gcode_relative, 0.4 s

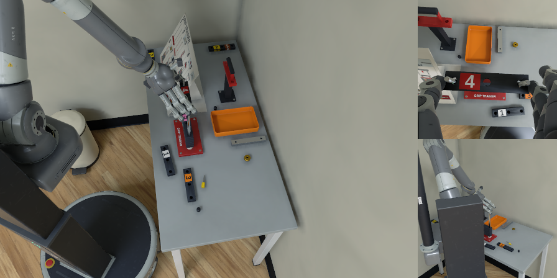R 506 -277 1040, 31 -48 -82, -83 -55 0, 143, tips 0 -85 177, 30 95 176, 0 81 179, -30 95 176. Base. Camera -211 -670 1981, 51 20 -84, 40 -92 3

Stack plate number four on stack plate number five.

G91 G1 X0.3 Y0.4 Z-72.2 A-2.1 B-1.2 C0.1 S128.0
